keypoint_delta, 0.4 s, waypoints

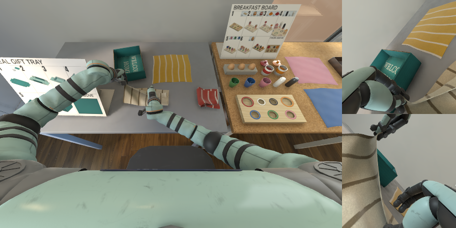R -114 570 401, -8 87 49, -14 -50 85, 31, tips 13 18 104, 18 61 105, 3 61 105. L -253 498 429, 0 100 3, -8 3 -100, 0, tips 12 -43 103, 19 -44 106, 4 -32 101. Base. Head 0 60. Camera 1403, 0 90 43, 100 0 0

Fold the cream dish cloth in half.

R496507510501502495500497503t500500500i500500500m500499499 L500500500t505474484i496524487m500503498
